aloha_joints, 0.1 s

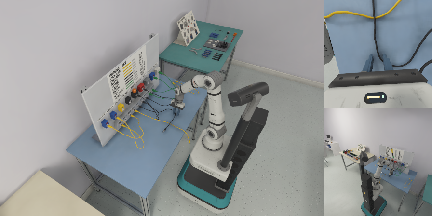R joints 20 12 129 17 45 -123, 422 -83 20, 0 22 -98, 100 0 0, 27. Torso joints 349. Base. Camera -20 948 1254, 34 -60 -72, -87 -49 0
[0.349, 0.215, 2.247, 0.296, 0.778, -2.138, 0.24, 0.349, 0.000, 0.000, 0.000]

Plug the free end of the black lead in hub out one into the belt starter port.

[0.306, 0.148, 2.231, 0.291, 0.854, -2.075, 0.24, 0.349, 0.000, 0.000, 0.000]
